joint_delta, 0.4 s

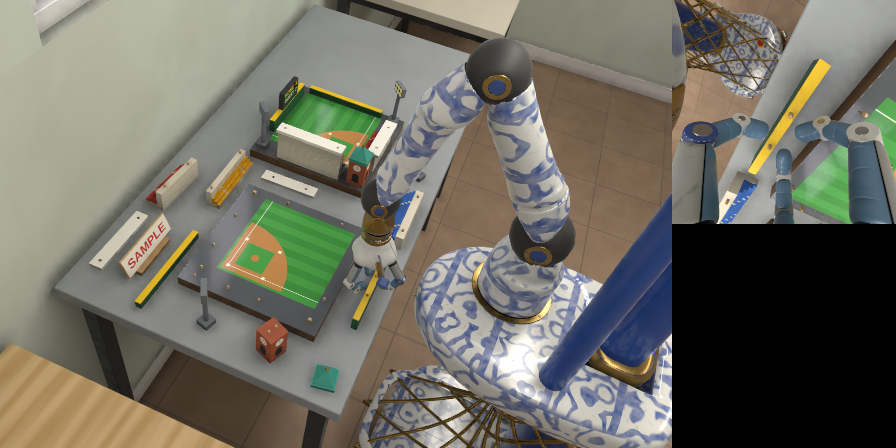R joints -6 24 7 140 -6 21 15, 326 63 878, -9 -1 -100, 99 6 -9, 31, tips 0 -27 133, 19 11 132, -19 11 132. Torso joints 577. Base. Camera 157 851 1934, 22 -63 -74, -89 -44 12

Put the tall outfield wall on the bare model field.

R502552484495487451495501t500502500i501501501m498501501
